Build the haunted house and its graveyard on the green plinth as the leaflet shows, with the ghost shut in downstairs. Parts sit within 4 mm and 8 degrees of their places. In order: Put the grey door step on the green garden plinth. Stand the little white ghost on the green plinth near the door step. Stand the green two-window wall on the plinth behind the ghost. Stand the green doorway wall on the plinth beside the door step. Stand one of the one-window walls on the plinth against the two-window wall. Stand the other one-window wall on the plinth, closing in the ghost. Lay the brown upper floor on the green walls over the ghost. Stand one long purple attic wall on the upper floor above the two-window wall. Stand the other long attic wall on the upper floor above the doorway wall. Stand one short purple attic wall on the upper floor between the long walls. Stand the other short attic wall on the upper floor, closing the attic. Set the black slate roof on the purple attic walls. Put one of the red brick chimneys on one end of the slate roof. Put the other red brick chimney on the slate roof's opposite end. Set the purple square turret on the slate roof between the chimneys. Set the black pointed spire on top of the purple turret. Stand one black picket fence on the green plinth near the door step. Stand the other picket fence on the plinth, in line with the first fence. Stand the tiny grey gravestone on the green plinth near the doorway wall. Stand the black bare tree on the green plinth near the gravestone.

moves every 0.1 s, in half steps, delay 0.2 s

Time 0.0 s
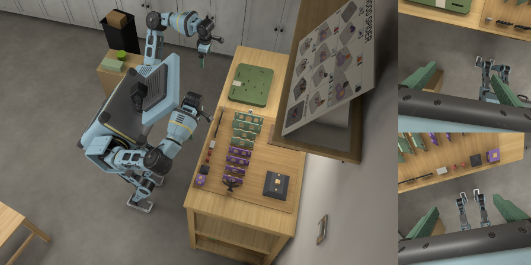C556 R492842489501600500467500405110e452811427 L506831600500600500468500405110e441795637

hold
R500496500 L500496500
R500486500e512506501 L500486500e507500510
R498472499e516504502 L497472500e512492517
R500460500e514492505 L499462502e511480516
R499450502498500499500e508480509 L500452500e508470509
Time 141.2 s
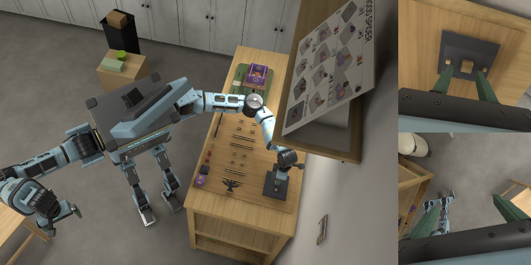C556 R366818363501600499413501452110e307798399 L597890444500600500472500404046e562825512

L500508497
L501516496
L501526496500502500500
L501530496
L500528497
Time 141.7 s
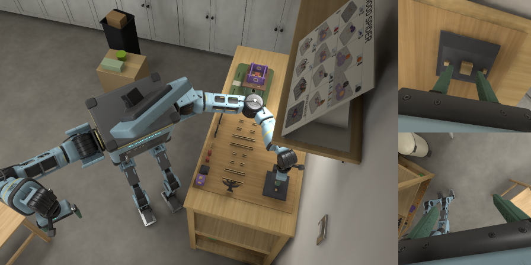C556 R366818363501600499413501452110e307798399 L597892443500600500472500404046e562826511

L501520498
L500512500
hold
hold
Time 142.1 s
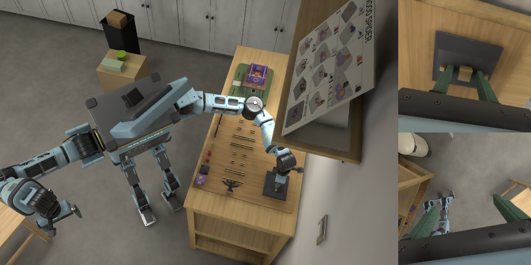C556 R366818363501600499413501452110e307798399 L597898442500600500472500404046e562828510

L500498500500500500460
L500498500500500500460
L500500500500500500460
L500500500500500500471
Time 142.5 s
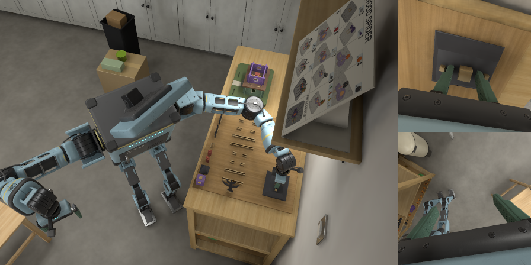C556 R366818363501600499413501452110e307798399 L597898442500600500472500404036e562828510

hold
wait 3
L500486500
L498468499500502500500
L495444496500508500500
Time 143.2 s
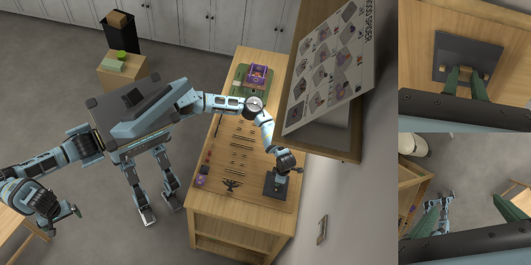C556 R366818363501600499413501452110e307798399 L597898442500600500472500404023e562828510

L489432494500516500500
L485428494500526500500
L483430492500532500500e502472504
L483430492500536500500
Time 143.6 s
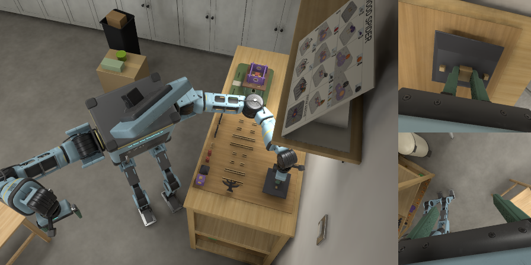C556 R366818363501600499413501452110e307798399 L596887442500600500466500406023e562825511

L482430491500538500500
L480432493500538500500
L480432490500536500500
L480434490502536501500
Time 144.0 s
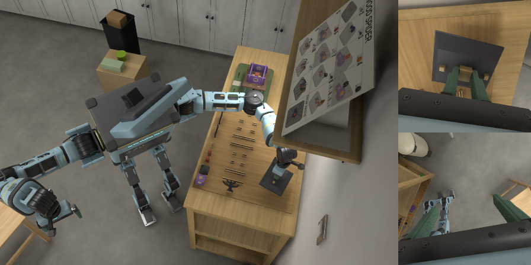C556 R366818363501600499413501452110e307798399 L592872440500600500442500418023e562819512

L480434490502536501500
L479434492500536500500
L480436490500534500500e498474489
L485448494500522500500
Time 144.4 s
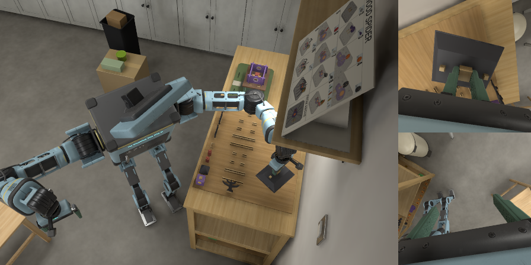C556 R366818363501600499413501452110e307798399 L588857438500600500422500438023e562816510

L489462494500510500500
L494482498
L498494499
hold
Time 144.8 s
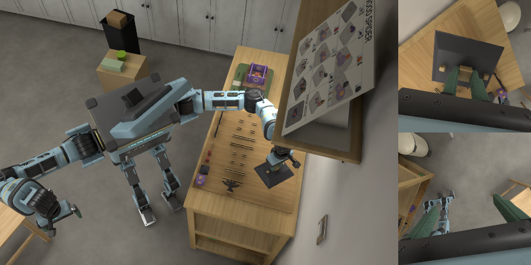C556 R366818363501600499413501452110e307798398 L584846437500600500412500452023e562811508

hold
B500501503
B499502510
B498504521
B497506533
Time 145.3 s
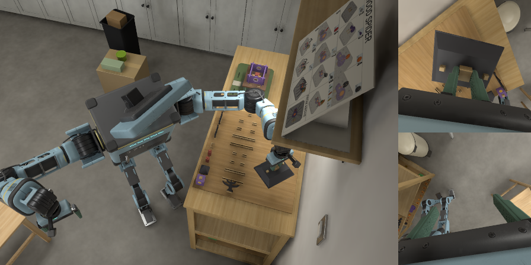C556 R366818363501600499413501451110e307798398 L584845437500600500412500452023e562811509

B496507543
B495509552
B494511561
B493512568
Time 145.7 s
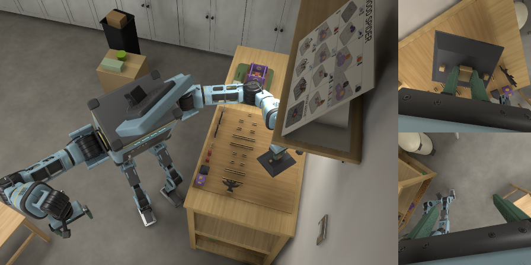C556 R380818361501600499417501443110e318798391 L590845455500600500417500444023e562811524

B493512572
B493513575
B493513578
B492513578
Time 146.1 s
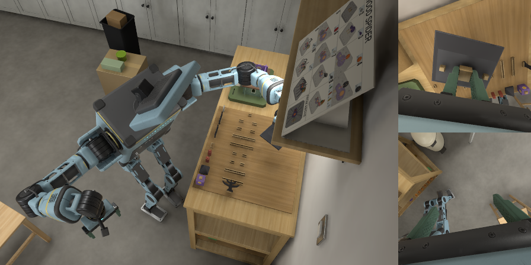C556 R410818361501600500430500428110e343798378 L597845495500600500430500429023e555811557

B492513577
B493513573
B494512568
B494510561
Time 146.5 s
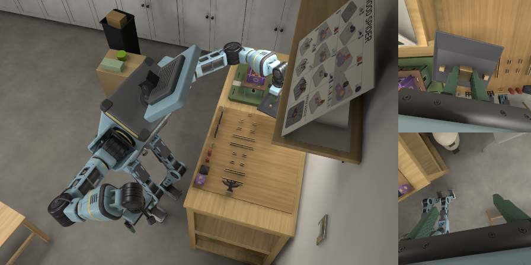C556 R445818369501600500449500414110e375798370 L595845543500600500448500414023e540811594

B495509554
B496508545
B497506535
B498504524
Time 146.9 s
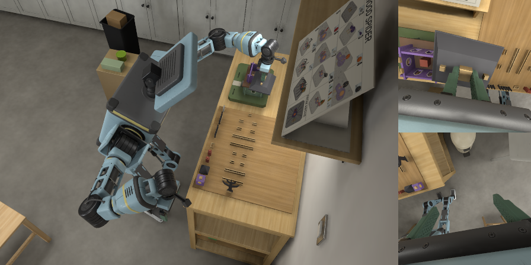C556 R470818381501600500466500406110e402798369 L585845580500600500466500406023e521811620

B499502513
hold
hold
hold
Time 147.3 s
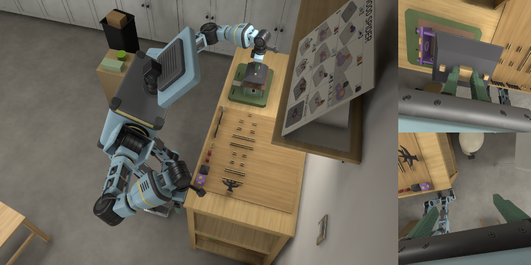C556 R480818387501600500474500403110e414798370 L579845595500600500473500404023e512811629

hold
hold
L503508492500502500500
L506516485
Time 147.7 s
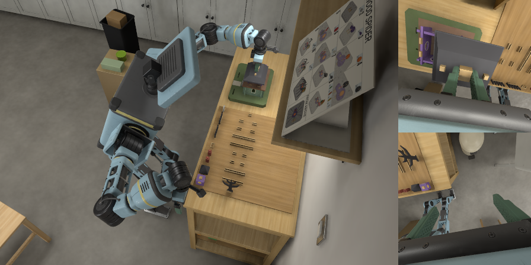C556 R480818387501600500474501403110e413798370 L579845595500600500473500404023e512811629

L508518483500502500500
L508516486500502500500
hold
L502502497
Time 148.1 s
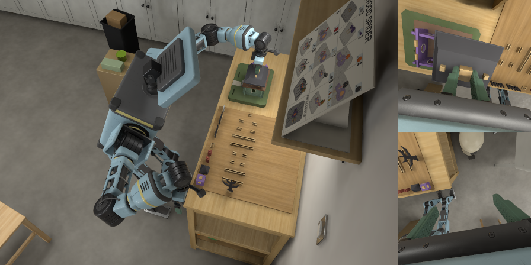C556 R480818387501600500474501403110e413798370 L580848593500600500472500404023e514812628

hold
hold
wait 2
L502500511
L503500522
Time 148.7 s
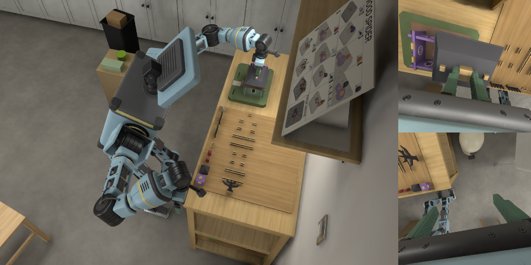C556 R480818387501600500474501403110e413798370 L581849592500600500471500404023e514812627

L507500535
L511498546
L512498554
L511500556
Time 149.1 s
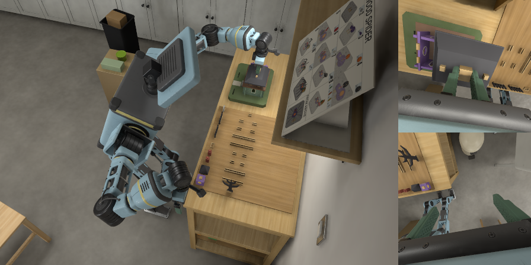C556 R480818387501600500474501403110e413798370 L582849596500600500471500404023e514813628

L511504553503500500500
L509506544
L507510530
L504514518
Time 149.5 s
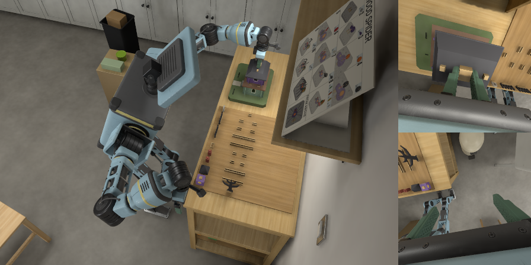C556 R480818387501600500474501403110e413798370 L584850607500600500471500404023e512813630

L501516508
L500516503
L500514500
L500514500
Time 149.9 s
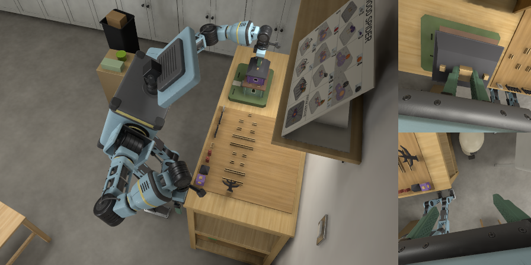C556 R480818387501600500474501403110e413798370 L585853612500600500471500404023e512814630

L501516498
L501510498
hold
hold
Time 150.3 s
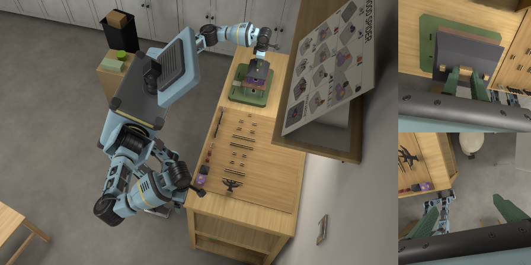C556 R480818387501600500474501403110e413798370 L585855612500600501471501404023e511815630

L500504500
L500502500
hold
hold
L500502500499500502523
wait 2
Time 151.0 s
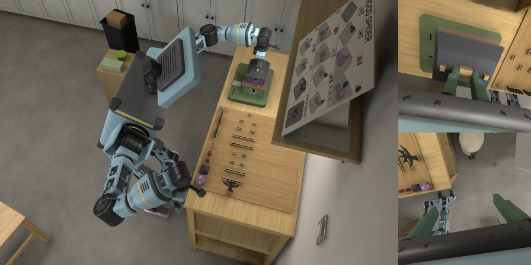C556 R480818387501600500474501403110e413798370 L585855612500600501471501404023e512815630

hold
hold
hold
L500492500
L500480500e501486498
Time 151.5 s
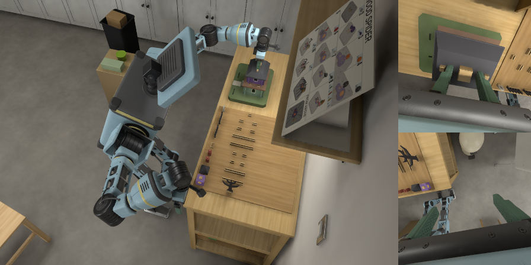C556 R480818387501600500474501403110e413798370 L585856612499600500471500404046e512815630

L500466497
L498454493
L489458482
L476472465
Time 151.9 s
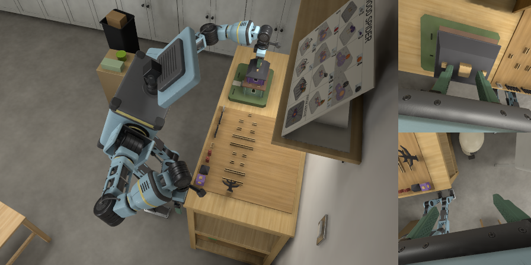C556 R480818387501600500474501403110e413799370 L585850612499600500471500404046e512813630

L463486443500508500500
L450502423500518500500
L441516412500526500500
L439522408499534502500e492502507
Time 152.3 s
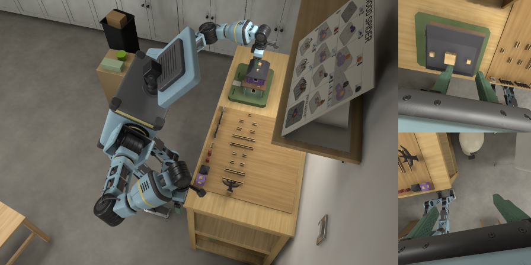C556 R480818387501600500474501403110e413799370 L579845602500600500467500406046e511811631

L441526409499538502500
L442528407497540500500
L439532408499540502494
L439530408499538502500
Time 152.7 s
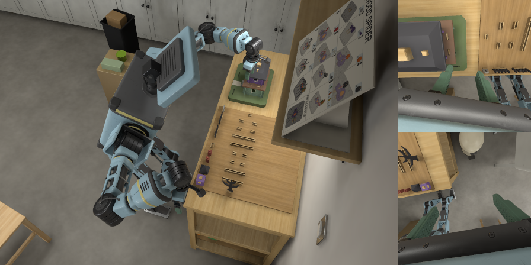C556 R480818387501600500474501403110e413798370 L566850582500600501445501417046e510812632

L441530409499538502500
L441530409499538502500e528504469
L441528409499540502500e532504464
L441528409499540502500e535506456
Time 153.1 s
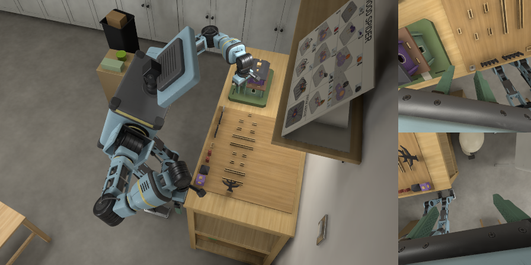C556 R480818387501600500474501403110e413798370 L554857562500600501423501436040e514815628

L442528410499538502500e537508450
L442528410497538500500
L441530409499538502500
L441528409500538500500
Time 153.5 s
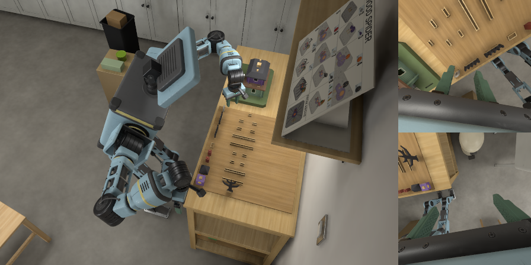C556 R480818387501600500474501403110e413798370 L541863542500600501408500462040e521816618

L442528410500538500500
L442528410497538500500e530512415
L442530410497538500500e525510409
L441532412499540502500
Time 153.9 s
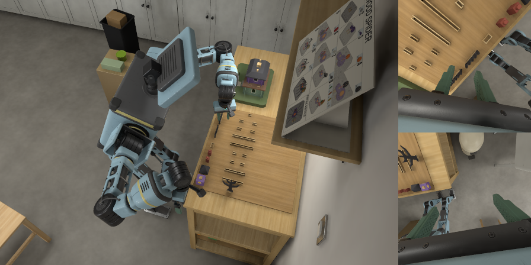C556 R480818387501600500474500403110e413798370 L528869522500600501401500490040e530820601

L443538413500538500500
L446546415498534499500
L453554425497526500500
L463562443499514502500
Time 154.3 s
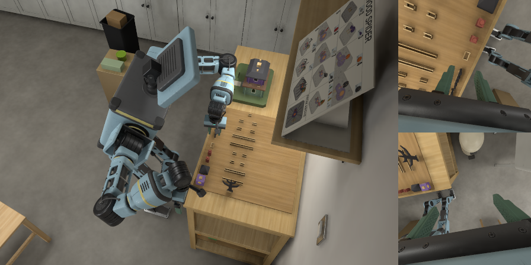C556 R480818387501600500474500403110e413798370 L516877503500600501402500519040e535823580

L475558464500506500500
L488546483
L496530495e498510496
hold
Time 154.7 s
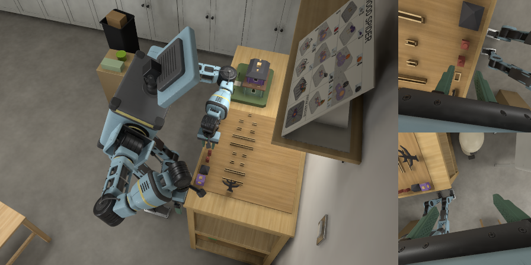C556 R480818387501600500474501403110e413798370 L509889492500600501404499529040e534831565

L502502501
hold
L500500500
L503506500
L510518500
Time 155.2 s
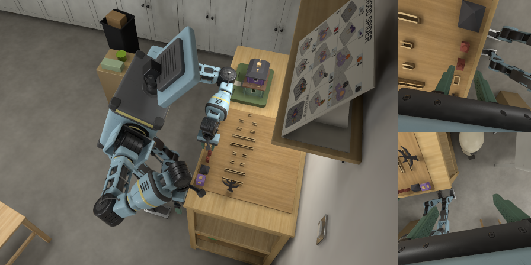C556 R480818387501600500474501403110e413798370 L509892491500600500404500528040e533832565

L513534502498500499500
L510546503
L506546502
L503538500
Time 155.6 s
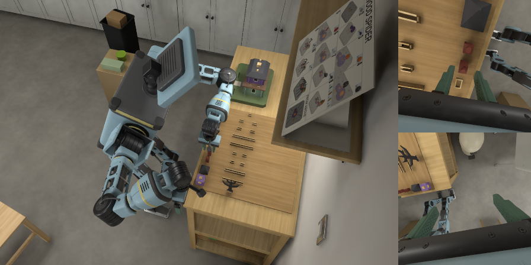C556 R480818387501600500474501403110e413798370 L511897492500600500404500528040e533835565

L500526500
hold
hold
L501500498500500500460
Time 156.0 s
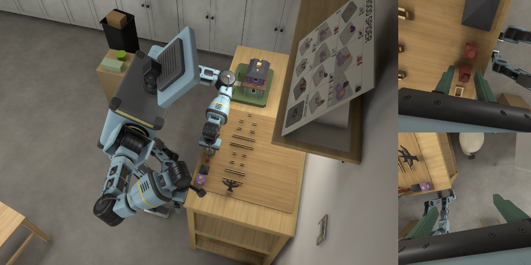C556 R480818387501600500474501403110e413798370 L511905492500600500404500528040e532839566

hold
L500500500
hold
hold
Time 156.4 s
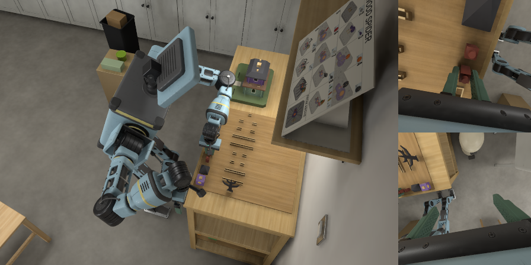C556 R480818387501600500474501403110e413798370 L511905492500600500404500528018e532839566

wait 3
L500484503
L504468508
L511454526
L515446546
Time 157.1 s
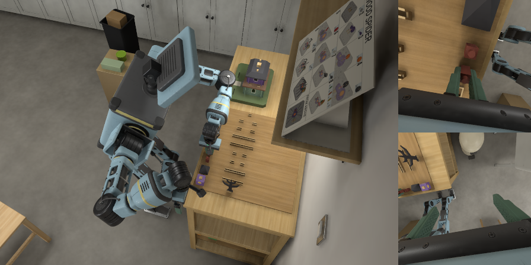C556 R480818387501600500474501403110e413798370 L511904492500600500404500528017e532839566

L524442568e509458572
L530448584e503458590
L532452591e493464597
L531456593e484468602
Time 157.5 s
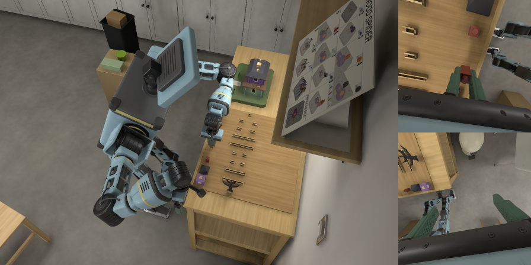C556 R480818387501600500474501403110e413798370 L515892501501600499404501528017e534832576

L532460594e475470601
L535462593
L535462593
L534462595
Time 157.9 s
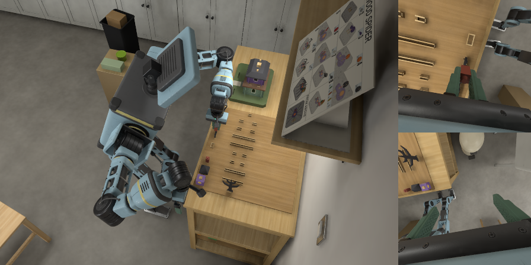C556 R480818387501600500474501403110e413798370 L522882522500600499404500529017e531824599

L535460593
L538462593501500498500
L542462591
L546462589
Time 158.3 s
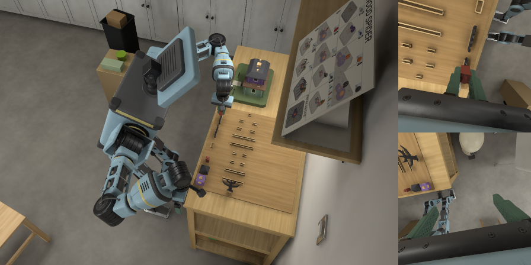C556 R480818387501600500474501403110e413798370 L529874542500600499404500529017e520820620

L550462587e450480550
L551462585
L555460583
L559462581
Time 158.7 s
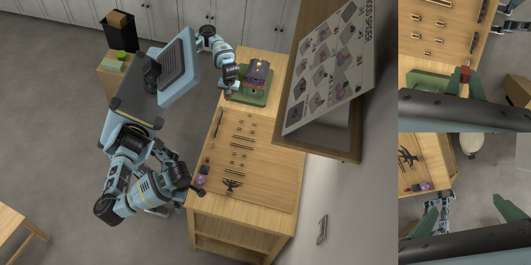C556 R480818387501600500474501403110e413798370 L539865562500600499404500529017e508816633

L563460579
L564462578
L567462577
L568460576
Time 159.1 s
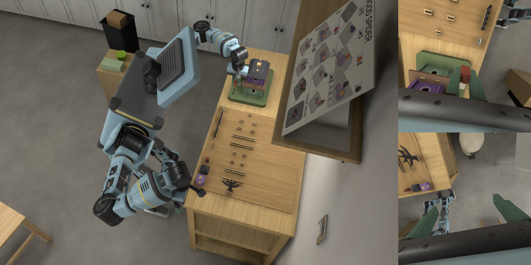C556 R480818387501600500474501403110e413798370 L551857580500600499404500529017e502815639

L570460574
L571462575e519484484
L571466575e522478481
L571468575e527484473
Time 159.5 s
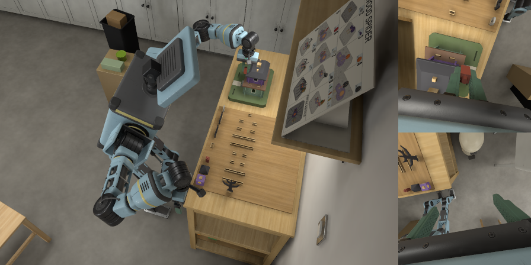C556 R480818387501600500474501403110e413798370 L565848597499600499404500529017e503813638

L569478571e534484468
L564492565e533486465
L551510553504498498500
L537524537
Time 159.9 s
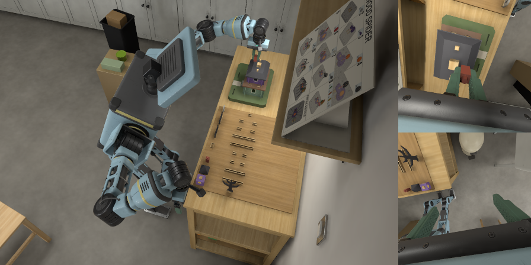C556 R480818387501600500474501403110e413798370 L580841613499600498404500529017e509809633

L522534521
L508532509
L503520502
hold
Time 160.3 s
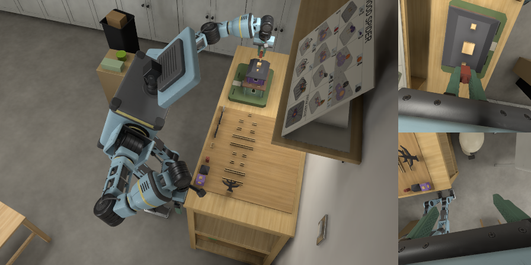C556 R480818387501600500474501403110e414799370 L588846622499600499404499528017e513809628

hold
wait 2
L500506497
L498510496500502500500
L498514499
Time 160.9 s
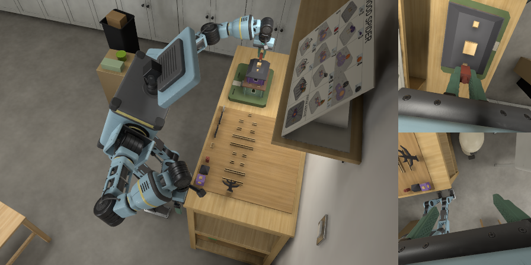C556 R480818387501600500474501403110e414799370 L588848623500600500404500528017e513810628

L500514500
L501514498
L501514498
L501514498
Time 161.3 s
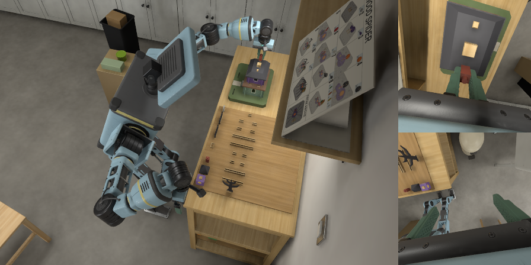C556 R480818387501600500474501403110e414799370 L588851622500600500404500529017e513812629

L500514500
hold
L500510500499500502500
hold
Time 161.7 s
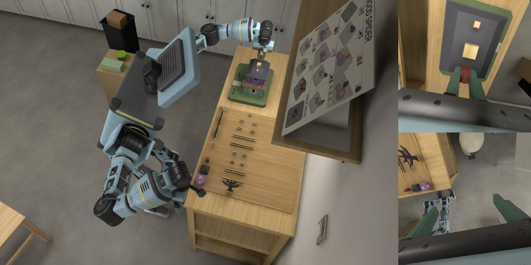C556 R480818387501600500474501403110e414799370 L588853622500600500404500529017e513812629

L500508500
hold
hold
R502500501 L502500501500500500500
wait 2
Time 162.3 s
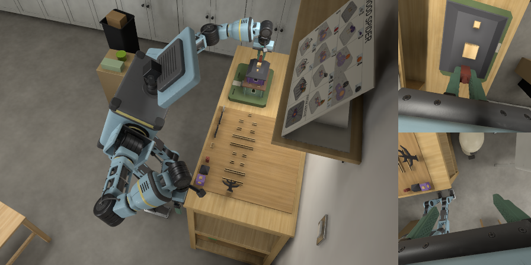C556 R480818387501600500474501403110e414799370 L588853622500600499404500529017e513813629

hold
L500502500500500500523
hold
hold
hold
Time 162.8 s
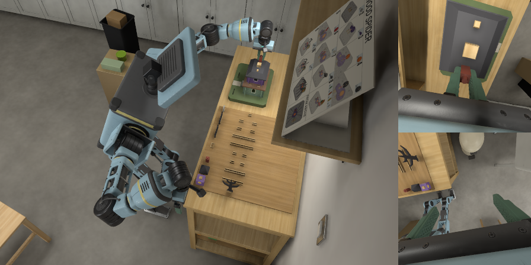C556 R480818387501600500474501403110e414799370 L588853622500600499404500529017e513813629

hold
L498492499
L500480497
L500462497
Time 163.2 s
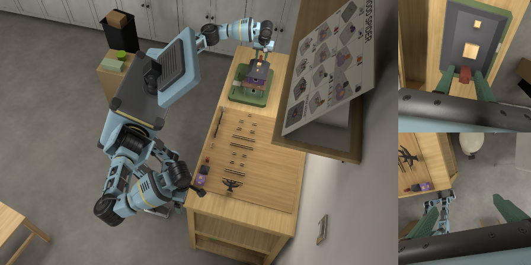C556 R480818387501600500474501403110e414799370 L588853622500600499404500529040e513813629

L498446499
L494446491
L488456479
L477476458
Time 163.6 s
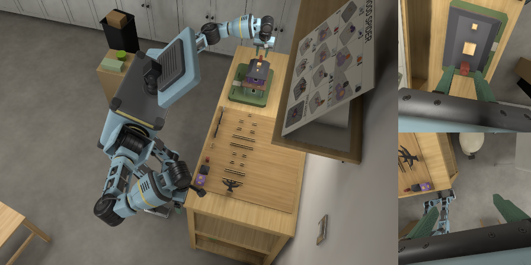C556 R480818387501600500474501403110e414799370 L588844622500600499404500529040e514810628

L465494437
L452510420e481506523
L447520411
L445528407
